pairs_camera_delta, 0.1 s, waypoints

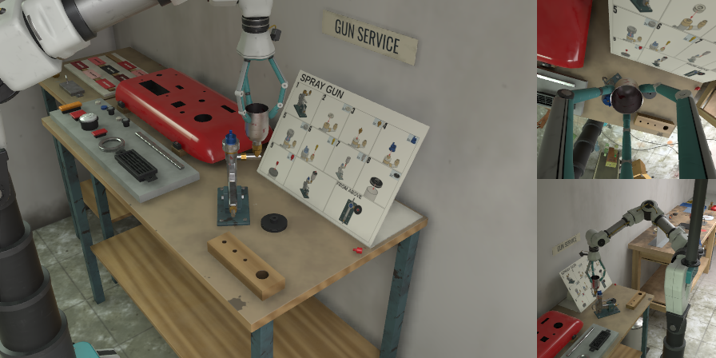R -29 -156 1312, 0 84 54, 44 49 -76, 52, tips 0 -32 199, 29 16 199, -27 16 199. Base. Camera 814, 0 -84 -54

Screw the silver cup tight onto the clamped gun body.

position x=-1 y=-1 z=+0 rotation rx=+0.1 ry=-0.6 rz=-0.4 grip=-13 thumb thumb_x=+0 thumb_y=+1 thumb_z=+0 index index_x=-2 index_y=-1 index_z=+0 middle middle_x=+2 middle_y=-1 middle_z=+0 | base forward=+0 left=+0 turn_left=+0.0
